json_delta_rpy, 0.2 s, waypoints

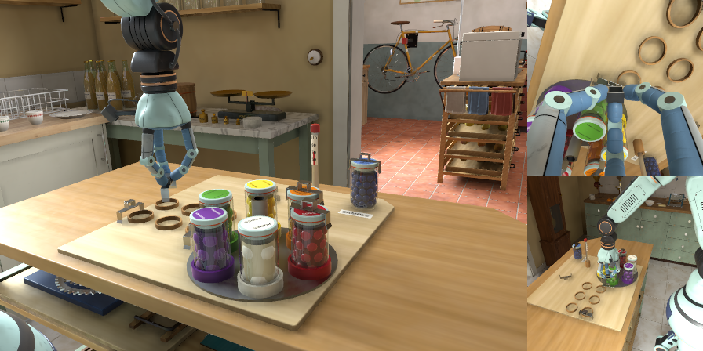R 409 33 140, 1 1 -100, 100 3 1, 14, tips 0 -17 146, 15 10 146, -8 4 142. Base. Camera -143 -511 366, 81 51 -30, 52 -85 -4

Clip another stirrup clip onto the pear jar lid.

{"arm": {"position": {"x": -13.9, "y": -53.3, "z": 22.0}, "rotation": {"roll": -0.6, "pitch": 0.4, "yaw": 14.0}, "grip": 0.00, "thumb": {"thumb_x": 0.0, "thumb_y": 9.0, "thumb_z": -3.9}, "index": {"index_x": -8.7, "index_y": -10.5, "index_z": -5.6}, "middle": {"middle_x": 2.7, "middle_y": -1.2, "middle_z": -1.3}}, "base": {"forward": 0.1, "left": 0.0, "turn_left": 0.0}}
